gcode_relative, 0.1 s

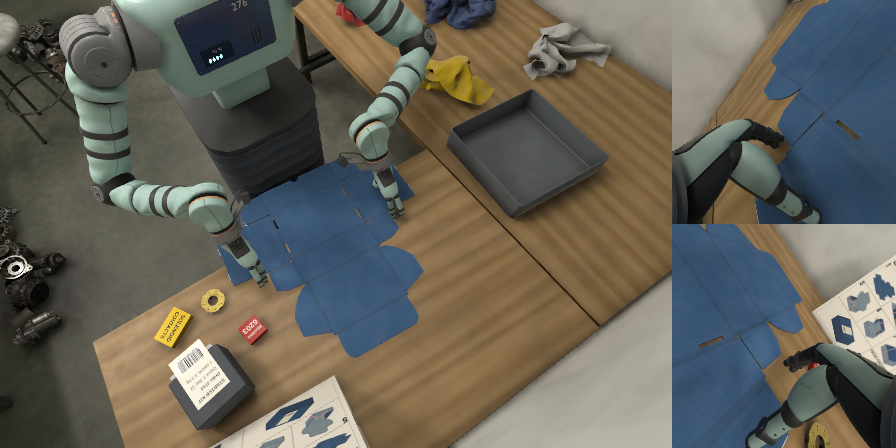R 387 -203 879, -10 -7 -99, 99 7 -10, 81, tips 13 -11 103, 18 88 105, 4 90 105. L 409 170 856, -10 7 -99, -100 1 10, 81, tips 12 10 103, 18 -89 104, 4 -89 105. Base. Camera 791 -159 1710, -41 19 -89, 53 84 -6

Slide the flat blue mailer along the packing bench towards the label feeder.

T1 G91 G1 X-9.5 Y-1.5 Z0.0 A0.4 B0.2 C3.6 S80.6
T2 M100 (middle) 0.1 -1.1 -0.1
